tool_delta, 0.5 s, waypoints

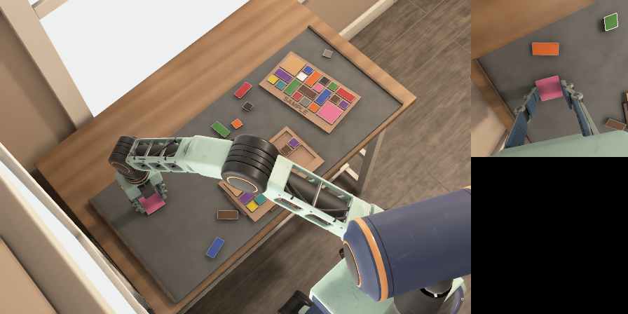R -325 1511 598, 0 100 0, 83 0 56, 53. Base. Camera 1547, -6 90 43, 100 7 0

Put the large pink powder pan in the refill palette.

R493523472500500499494 B500500500
